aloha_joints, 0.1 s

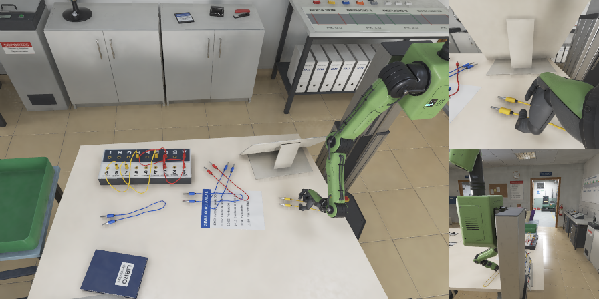R joints -4 18 62 -104 -157, 169 -402 38, -17 -52 -84, -95 31 1, 12, tips 17 28 106, 17 67 108, 6 43 74, -10 40 66. Torso joints 880. Base. Camera 837 -1012 1358, -61 19 -77, 19 98 8
[-0.067, 0.310, 1.091, -1.817, -2.744, 0.13, 0.017, 0.028, 0.106, 0.017, 0.067, 0.108, 0.006, 0.043, 0.074, -0.010, 0.040, 0.066, 0.880, 0.000, 0.000, 0.000]

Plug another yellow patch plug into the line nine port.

[-0.010, 0.315, 0.936, -1.710, -2.761, 0.13, 0.016, 0.027, 0.106, 0.017, 0.067, 0.108, 0.006, 0.044, 0.074, -0.010, 0.040, 0.066, 0.880, 0.000, 0.000, 0.000]
